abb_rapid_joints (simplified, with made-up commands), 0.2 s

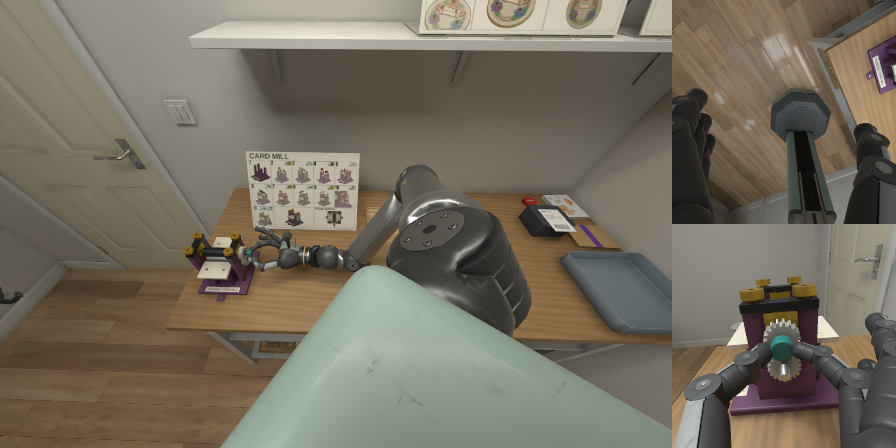R joints 47 63 -115 101 60 7 152, 543 -235 121, 84 54 1, 54 -84 0, 17, tips 0 -19 145, 23 78 145, 0 15 146, -23 78 144. L joints 133 21 -130 83 -74 42 -126, 594 191 373, 0 0 -100, 0 -100 0, 126, tips 0 76 145, 23 -74 147, 0 -74 147, -23 -74 147. Torso joints 817. Base. Head -54 48. Camera 102 -65 702, 39 -54 -75, -81 -59 0
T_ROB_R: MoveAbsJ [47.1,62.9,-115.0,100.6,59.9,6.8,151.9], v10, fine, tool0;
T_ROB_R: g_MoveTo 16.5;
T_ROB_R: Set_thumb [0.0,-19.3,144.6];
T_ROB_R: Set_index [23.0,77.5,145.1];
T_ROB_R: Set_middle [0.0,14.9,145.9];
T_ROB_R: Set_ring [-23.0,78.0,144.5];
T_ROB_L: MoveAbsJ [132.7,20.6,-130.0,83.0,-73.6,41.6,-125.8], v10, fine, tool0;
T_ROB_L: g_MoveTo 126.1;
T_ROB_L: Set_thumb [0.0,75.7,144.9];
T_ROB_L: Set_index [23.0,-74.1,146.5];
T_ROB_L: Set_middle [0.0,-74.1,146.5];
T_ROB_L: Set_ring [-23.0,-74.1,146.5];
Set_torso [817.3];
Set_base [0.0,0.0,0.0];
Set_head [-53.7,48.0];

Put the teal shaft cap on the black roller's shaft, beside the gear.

T_ROB_R: MoveAbsJ [47.2,62.3,-114.6,100.3,59.5,6.5,152.0], v30, fine, tool0;
T_ROB_R: g_MoveTo 1.6;
T_ROB_R: Set_thumb [0.0,-10.7,141.1];
T_ROB_R: Set_index [23.0,78.1,145.4];
T_ROB_R: Set_middle [0.0,2.3,140.8];
T_ROB_R: Set_ring [-23.0,78.9,144.5];
Set_base [-0.1,0.0,0.0];
